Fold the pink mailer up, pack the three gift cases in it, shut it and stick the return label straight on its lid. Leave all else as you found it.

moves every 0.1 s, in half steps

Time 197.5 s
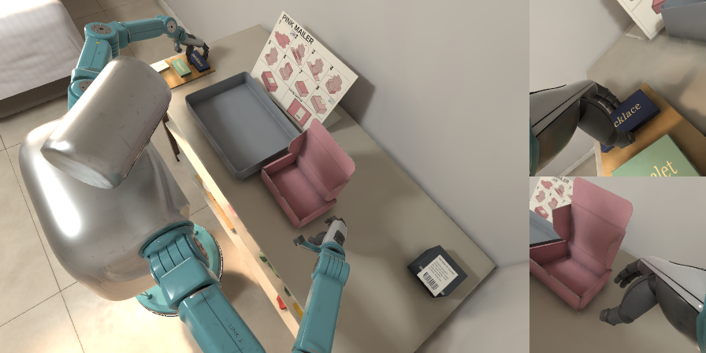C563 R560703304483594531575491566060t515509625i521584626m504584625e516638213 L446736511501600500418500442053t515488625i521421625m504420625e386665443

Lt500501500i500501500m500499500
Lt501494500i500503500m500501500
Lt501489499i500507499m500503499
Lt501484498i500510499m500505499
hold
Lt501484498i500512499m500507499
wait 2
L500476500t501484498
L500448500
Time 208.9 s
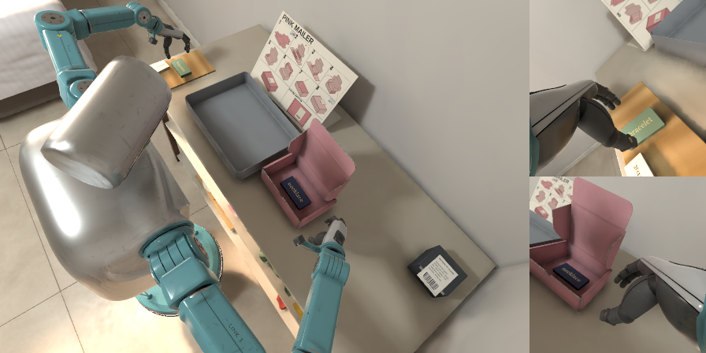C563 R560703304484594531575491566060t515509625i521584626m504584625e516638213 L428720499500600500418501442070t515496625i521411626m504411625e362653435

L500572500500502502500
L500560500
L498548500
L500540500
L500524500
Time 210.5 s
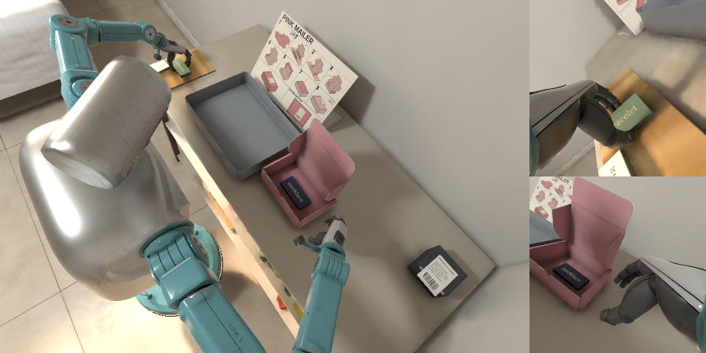C563 R560703304483594531575491566060t515509625i521584626m504584625e517638213 L428736499500600500418500443049t515487624i521424625m504424625e367657437

Lt501484498
Lt501483498i499511498m500507499
hold
hold
L500474500
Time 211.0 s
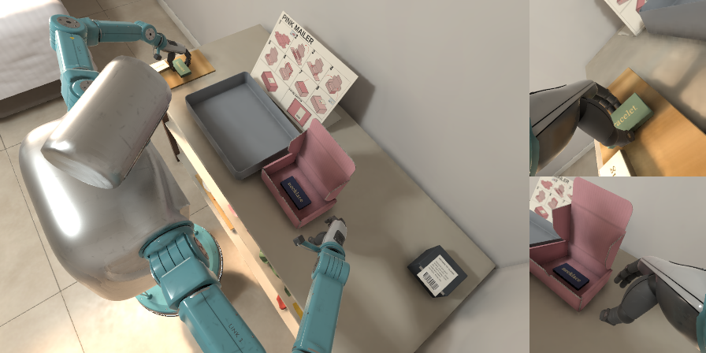C563 R560703304483594531575491566060t515509625i521584626m504584625e517638213 L428736499500600500418500443047t515486624i521425625m504425625e367657437

L500446500
L500424500
L503418496
L513426482
L525440464
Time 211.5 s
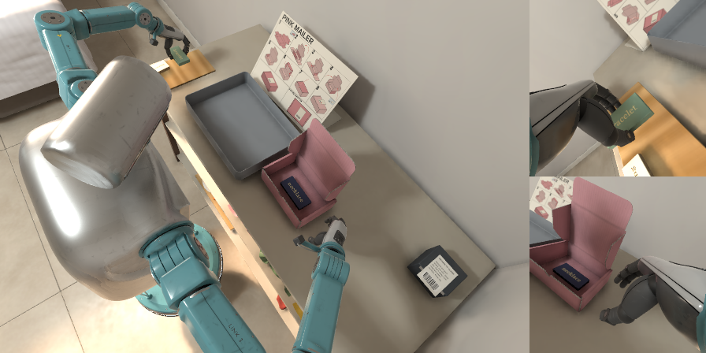C563 R560703304484594531575491566060t515509625i521584626m504584625e517638213 L430717497500600500418500443047t515486624i521425625m504425625e361652434

L539462440498502500500
L553480422
L561488412
L564490408
L564492408t500483498
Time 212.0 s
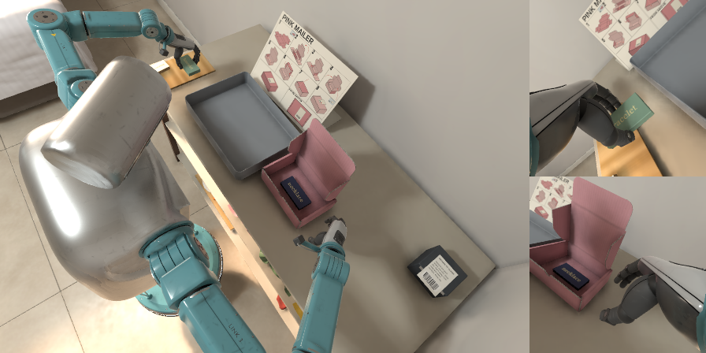C563 R560703304483594531575491566060t515509625i521584626m504584625e517638213 L444712476500600500417500444047t515486624i521425625m504425625e359650433

L564492408
L562492408500502500500
L562492408
L564490408498502500500
L564492408
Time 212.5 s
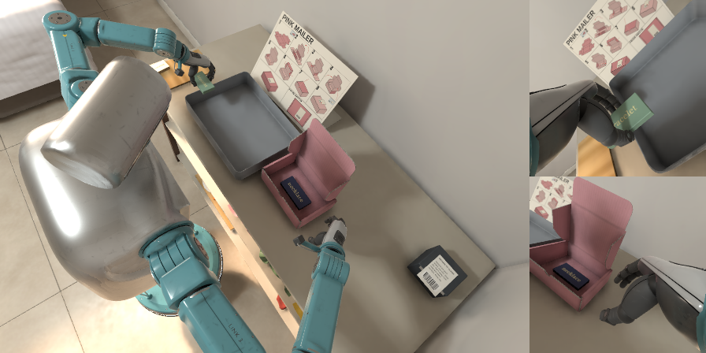C563 R560703304484594531575491566060t515509625i521584626m504584625e517638213 L461710451499600500417500445047t515486624i521425625m504425625e366654437

L564492408e566522528
L562494408e576520528
L562496408e587522526
L562500408500502500500e596528522
L564500408e605528517
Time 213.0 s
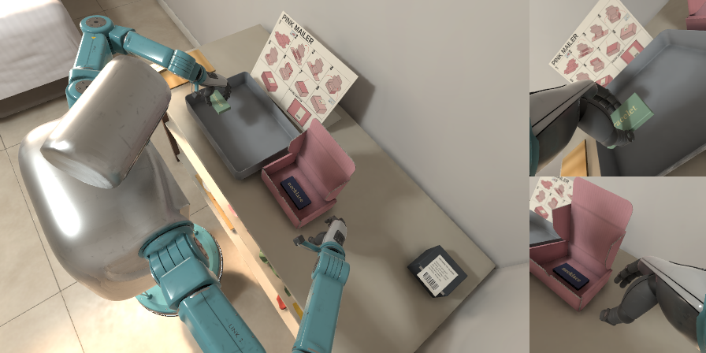C563 R560703304484594531575491566060t515509625i521584626m504584625e517638213 L476709429500600500416500445047t515486624i521425625m504425625e387660444

L564502408e614528509
L564502408e620528498
L562502408498502500500e620522488
L562502408
L564502408
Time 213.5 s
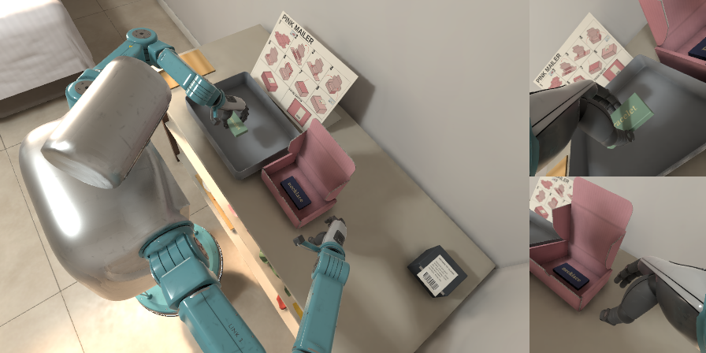C563 R560703304484594531575491566060t515509625i521584626m504584625e517638213 L494709403500600499416499446047t515486624i521425625m504425625e418667443

L564502406
L562502406500502500500
L562502408e605508438
L563502410e598502433
L563504410e589502427
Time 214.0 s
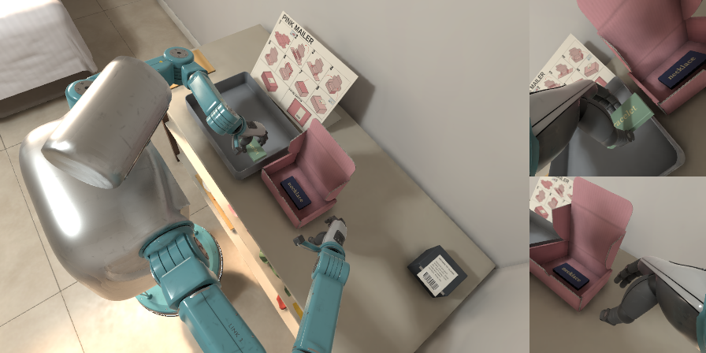C563 R560703304483594531575491566060t515509625i521584626m504584625e517638213 L511710378499600499415499447047t515486624i521425625m504425625e447670428

L565504410t499483498i500510499e582502421
L567504411e574500416
L567504413e565498414
L568504417500502498500e558482415
L571504426e552470418
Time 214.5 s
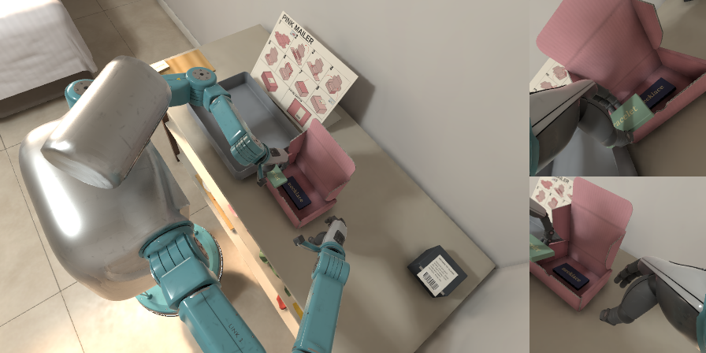C563 R560703304484594531575491566060t515509625i521584626m504584625e517637213 L529711356499600500415499447047t513486624i521425626m504424625e466669406

L577504447e540476426
L581508470e528488436
L579514490t502483497
L571524503
L548544507
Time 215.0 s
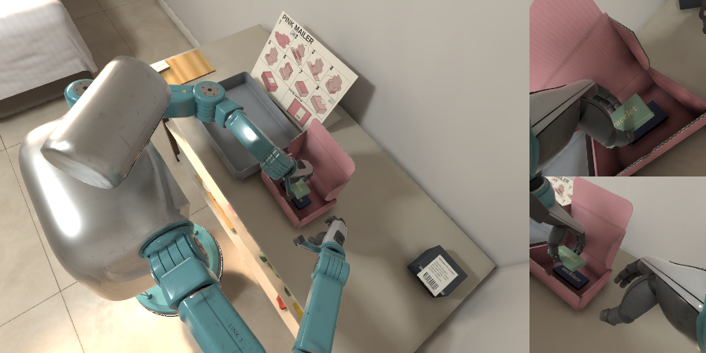C563 R560703304483594531575491566060t515509625i521584626m504584625e517638213 L548715350499600500415499447047t514486624i521425626m504424625e474666389

L523562506
L509568506
L502566502
L500556500
L500542500
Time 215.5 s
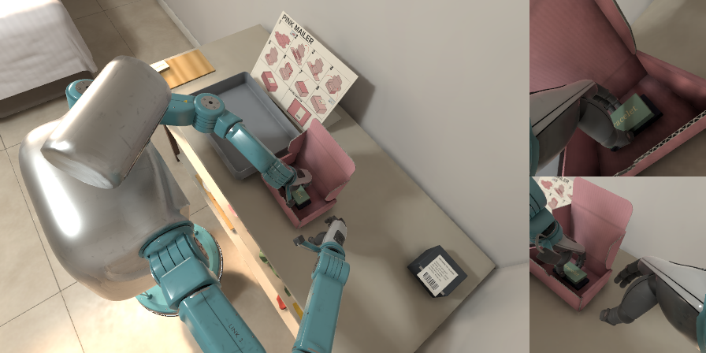C563 R560703304483594531575491566060t515509625i521584626m504584625e517638213 L550731350500600500415500447047t514486624i521425626m504424625e473674385

L500522500
L500508502t501488499i500507499m500505499
Lt500496500i500502500m500502500
Lt500501500i500499500m500499500
Lt500501500i500499500
Lt500501500i500498500m500498500
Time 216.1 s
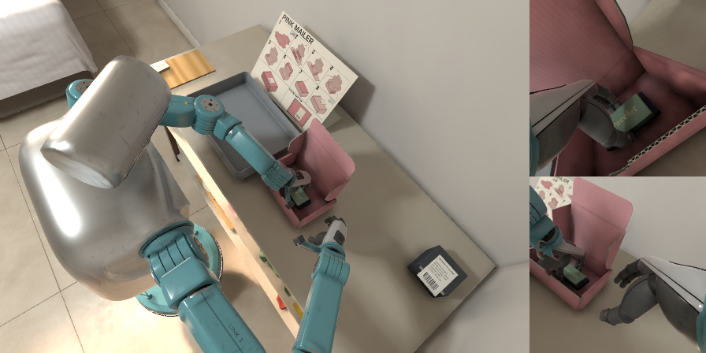C563 R560703304483594531575491566060t515509625i521584626m504584625e517638213 L550733350500600500415500447050t514488624i521423626m504423626e472676384

Lt500502500i500498500m500497500
Lt500505500i500493500m500493500
Lt501507500i500491500m500491500
Lt501504500
Lt501501500
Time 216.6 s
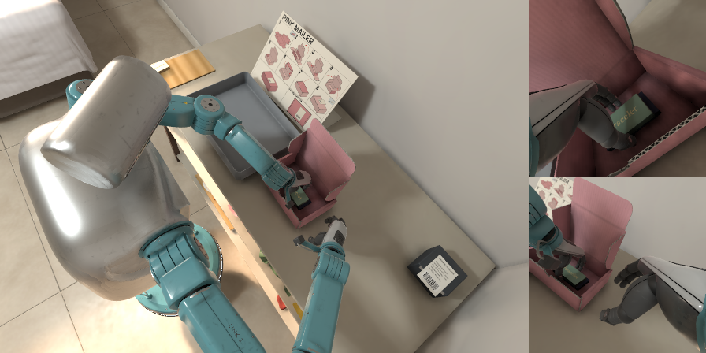C563 R560703304483594531575491566060t515509625i521584626m504584625e517638213 L550733350500600500415500447063t514494624i521416626m504415626e472676384

Lm500499500
Lt500499500
hold
Lt500499500
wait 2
L500462500
L498426500
L488414500
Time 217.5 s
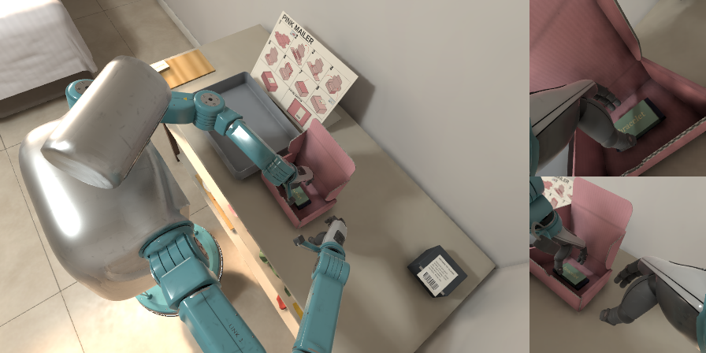C563 R560703304483594531575491566060t515509625i521584626m504584625e517638213 L549723350500600500415500447064t515493624i521414626m504413626e473672386

L472426497
L445444498
L423462500e488476555
L413478519e481472570
L415486543e471480578
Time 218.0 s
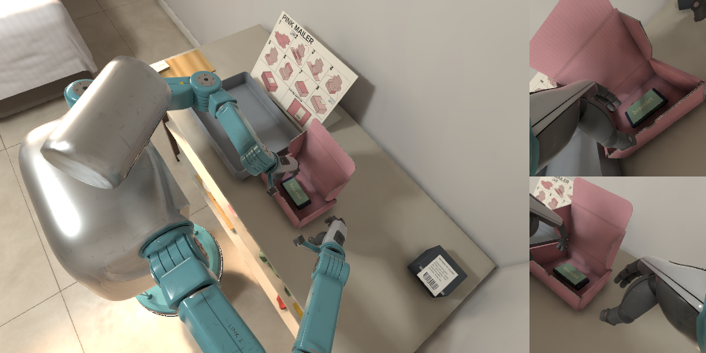C563 R560703304483594531575491566060t515509625i521584626m504584625e517638213 L535712351501600500415501447064t515493624i521414626m504413626e471666399

L421492567e458494586
L428494582e447498588
L431494589500498502500e437498588
L431496589t500503500i500497500m500497500e430498585
L431496587t500509500i500491499m500491499e424496580
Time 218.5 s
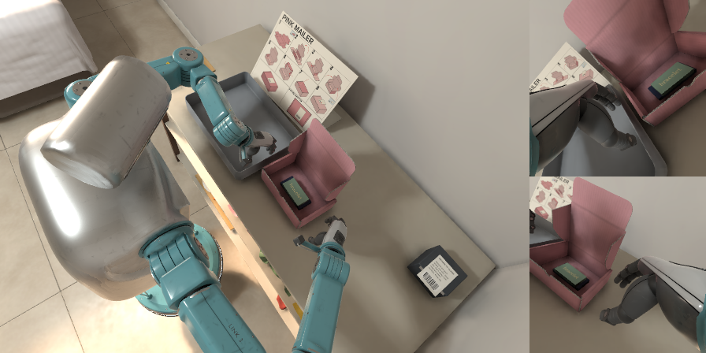C563 R560703304483594531575491566060t515509625i521584626m504584625e517637213 L513710374501600500415501447067t515494624i521412626m504412626e456665422

L429498587500498502500t500512500i500489499m500489499e417496574
L427498586502496502500e408496570
L427498586i500496500e401492561
L428498584500496502500e392488557
L426498584
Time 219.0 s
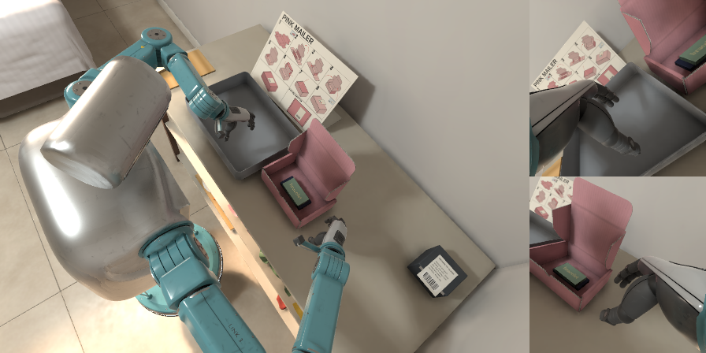C563 R560703304483594531575491566060t515509625i521584626m504584625e517637213 L496709394501600500417500445088t515505624i521402625m504402625e431663439

L426496584500496502500
L428496584
L428498584500496502500
L428498584500496500500
L426498584502496500500
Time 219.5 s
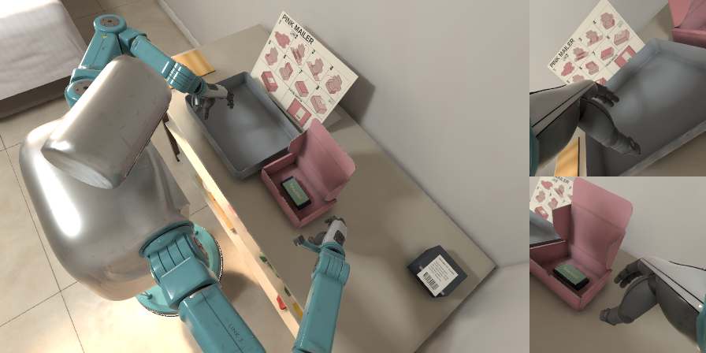C563 R560703304483594531575491566060t515509625i521584626m504584625e517637213 L477708416500600499418500442088t515505624i521402625m504402625e396660445

L426498584
L428498584500496500500
L428500584500496500500
L426504584500496500500
L428508584500496500500
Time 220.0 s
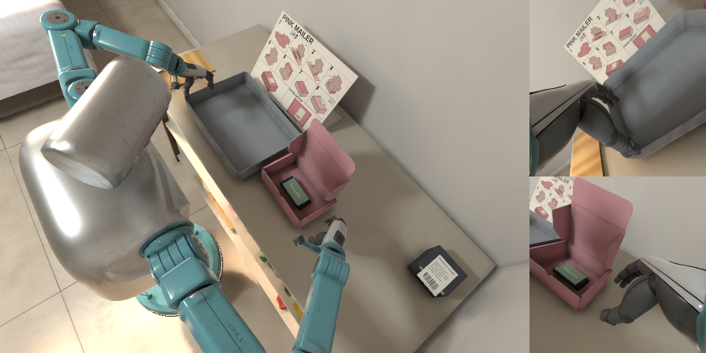C563 R560703304483594531575491566060t515509625i521584626m504584625e517637213 L455708441500600500420500440088t515505624i521402625m504402625e365653437

L428510582500496500500
L428512582500496502500e442486459
L428512584e448492460
L428514584500496500500
L426514582
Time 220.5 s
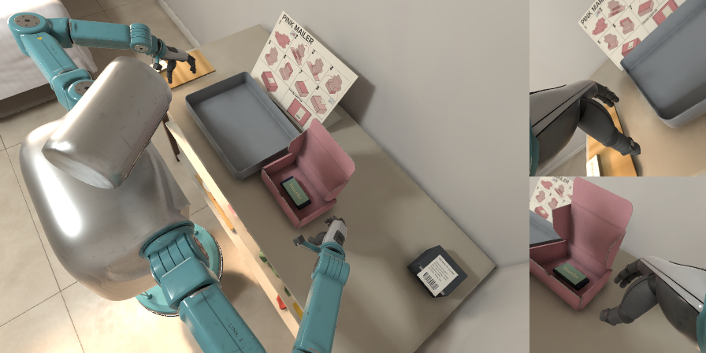C563 R560703304483594531575491566060t515509625i521584626m504584625e516637213 L436712463500600499422500437088t515505624i521402625m504402625e350649426

L426514582500496500500
L428514584502496500500
L428514584502496500500
L428514584e496506497
L426514582500496500500e503510505
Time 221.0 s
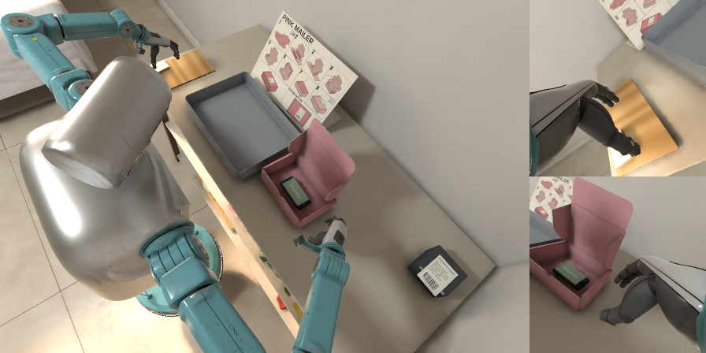C563 R560703304483594531575491566060t515509625i521584626m504584625e517637213 L417715485500600499424500435088t515505624i521402625m504402625e347648422

L428512582e508512510
L433512577502498502500e514514515
L458508549
hold
L498500502
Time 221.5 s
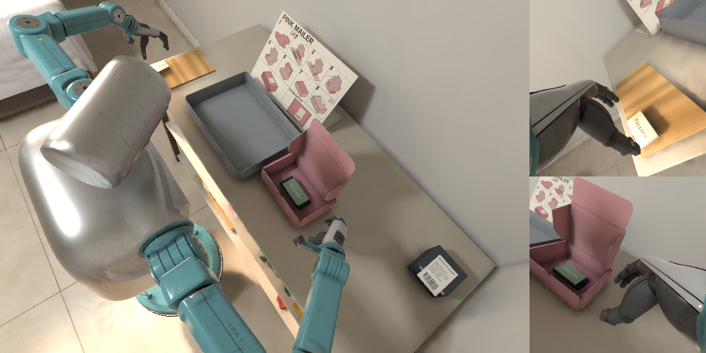C563 R560703304483594531575491566060t515509625i521584626m504584625e517637213 L406717497500600500425500434088t515505624i521402625m504402625e349650425

hold
hold
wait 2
L500534498500498500500
L498564498
L498572498
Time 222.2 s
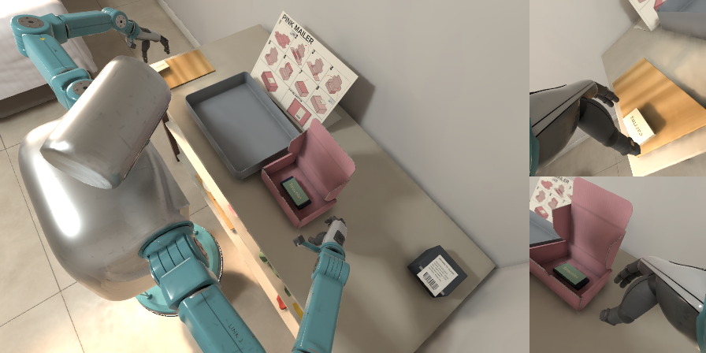C563 R560703304483594531575491566060t515509625i521584626m504584625e517637213 L405724497500600500426500433088t515505624i521402625m504402625e351651426

L498560500500500498500
L500550500
L500540500
L500524500
L500508500
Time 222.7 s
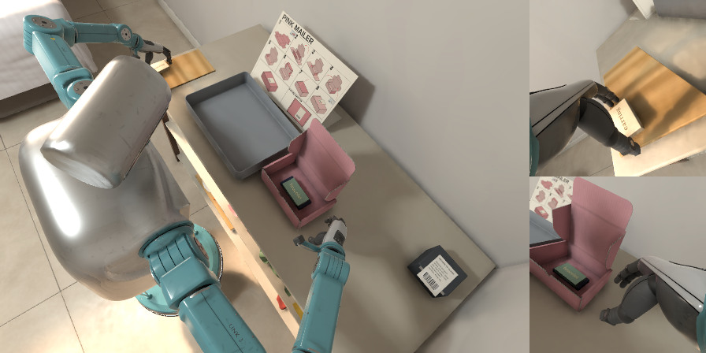C563 R560703304483594531575491566060t515509625i521584626m504584625e517637213 L405736497500600500426500433088t515505624i521402625m504402625e354653429

hold
Lt500497500i500503500m500504500
Lt500491500i500509500m500509500
Lt500488500i500513500m500513501
Lt500488500i500512500m500512501
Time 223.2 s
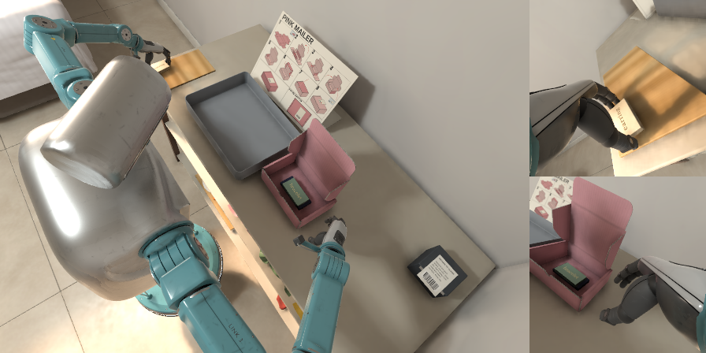C563 R560703304483594531575491566060t515509625i521584626m504584625e517637213 L405736497500600500426500433073t515498624i521410625m504410625e354653429

Lt500496500i500505500m500505500
Lm501500500
Lt500491500i500505500m501501499
Lt500484500i500508500m500504500
Lt501482500i499510500m500505500
Lt501483499i499511499m500507499
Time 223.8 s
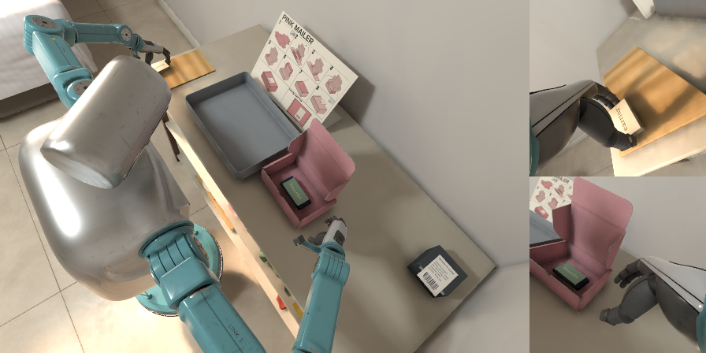C563 R560703304483594531575491566060t515509625i521584626m504584625e517637213 L405736497500600500426500433065t515494625i521414625m504413626e354653429

Li499512499
hold
Li500511500
hold
L500486500
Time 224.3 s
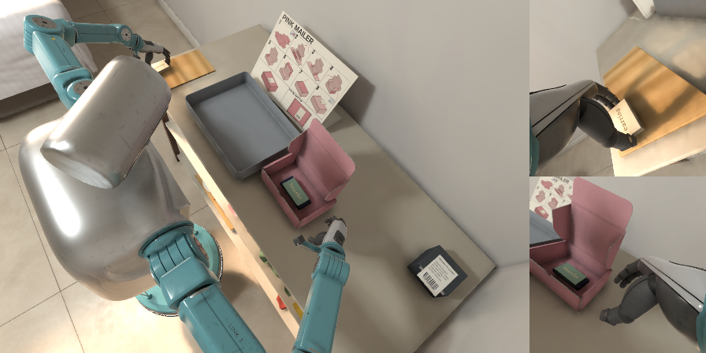C563 R560703304483594531575491566060t515509625i521584626m504584625e517637213 L405736497500600500426500433065t515494624i521415625m504414625e354653429

L500462500
L500438500
L500424500
L507424493
L518432479
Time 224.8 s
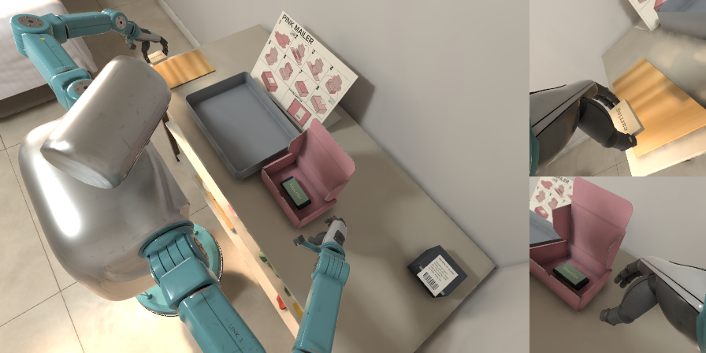C563 R560703304484594531575491566060t515509625i521584626m504584625e517637213 L406721497500600500426500433065t515494624i521415625m504414625e350650425

L536450460500502500500
L554470439e486494485
L567484425500504500500
L571490422
L574492420498504500500
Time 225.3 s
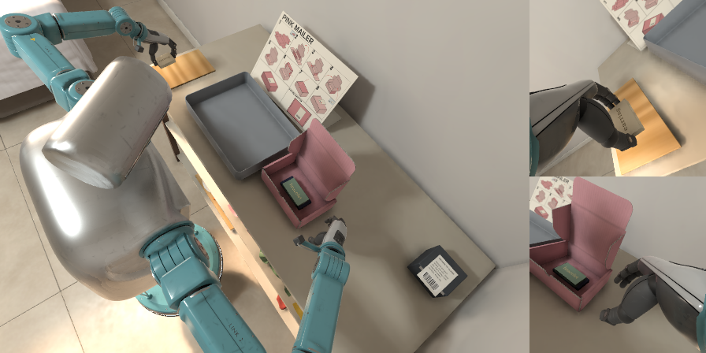C563 R560703304483594531575491566060t515509625i521584626m504584625e516637213 L420713481500600501424501435065t515494624i521415625m504414625e346647422

L574492418
L574492418498504500500
L574492418
L572492418
L572492418498504498500
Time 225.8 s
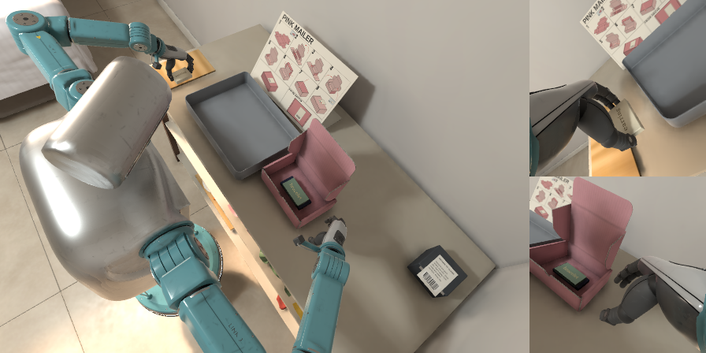C563 R560703304484594531575491566060t515509625i521584626m504584625e516637213 L439710459500600500423500437065t515494624i521415625m504414625e351648426

L574492418
L574492418500504500500
L574494418500504500500
L574496420
L572498420498504500500e596524544
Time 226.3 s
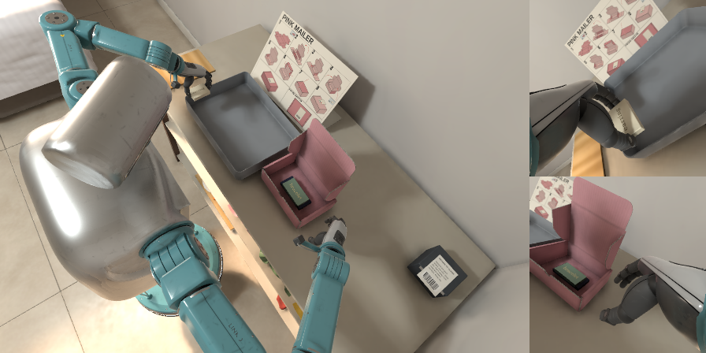C563 R560703304484594531575491566060t515509625i521584626m504584625e516637213 L459709438500600500421500439065t515494624i521415625m504414625e367654437

L572498418t502483499e604518542
L574498418500504500500e620520534
L574502418
L574502418500504500500
L572502418500504500500
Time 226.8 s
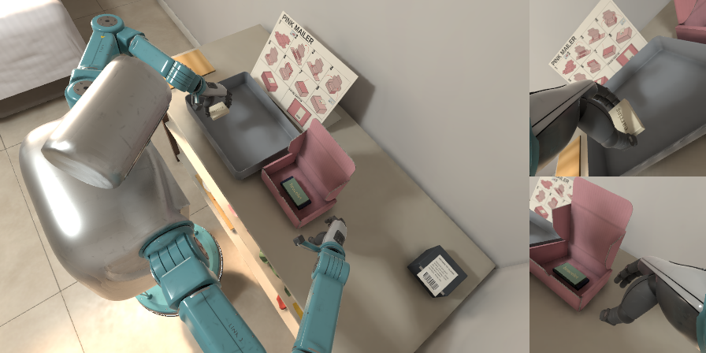C563 R560703304484594531575491566060t515509625i521584626m504584625e517637213 L478709416500600500419500442065t516494624i521415626m504414625e398660445

L572502418500504500500
L572502418e630514477
L574502418500504500500e624508468
L574502418e617508459
L572502418500504498500e609510449
